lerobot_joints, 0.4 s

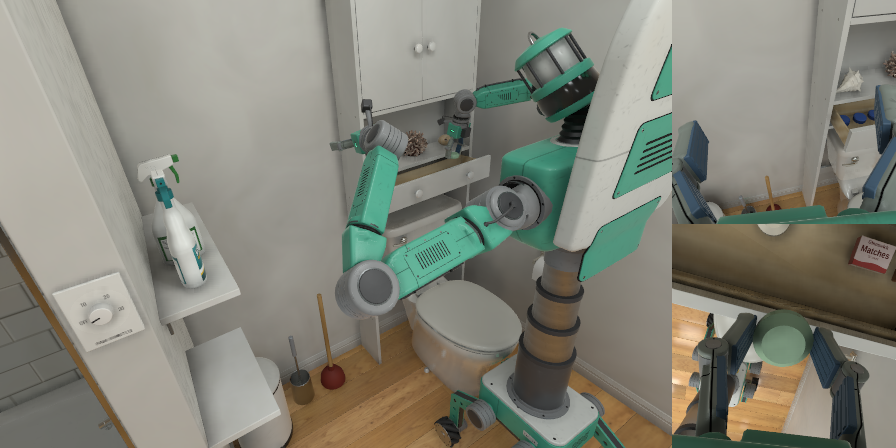R joints 116 25 70 85 -75 -76 -128, 602 -154 1105, 21 1 -98, 7 -100 0, 45. L joints 139 101 88 141 77 58 49, 395 422 1338, 97 -19 -16, -16 -97 18, 116. Torso joints 347. Base. Camera -481 926 1602, 80 -38 -46, -48 -87 -11
{"right_j1.pos": 116.0, "right_j2.pos": 24.9, "right_j3.pos": 69.7, "right_j4.pos": 84.7, "right_j5.pos": -75.5, "right_j6.pos": -76.3, "right_j7.pos": -128.3, "right_grip.pos": 39, "left_j1.pos": 139.4, "left_j2.pos": 101.1, "left_j3.pos": 88.5, "left_j4.pos": 140.9, "left_j5.pos": 76.6, "left_j6.pos": 58.1, "left_j7.pos": 48.9, "left_grip.pos": 100, "t1.pos": 347.3, "forward.pos": 0.0, "left.pos": 0.0, "turn_left.pos": 0.0}

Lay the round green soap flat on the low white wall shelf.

{"right_j1.pos": 120.0, "right_j2.pos": 26.0, "right_j3.pos": 70.2, "right_j4.pos": 102.5, "right_j5.pos": -81.3, "right_j6.pos": -70.9, "right_j7.pos": -115.6, "right_grip.pos": 27, "left_j1.pos": 139.3, "left_j2.pos": 100.9, "left_j3.pos": 88.4, "left_j4.pos": 140.9, "left_j5.pos": 76.5, "left_j6.pos": 58.1, "left_j7.pos": 49.0, "left_grip.pos": 100, "t1.pos": 347.6, "forward.pos": 0.0, "left.pos": -0.1, "turn_left.pos": 0.0}
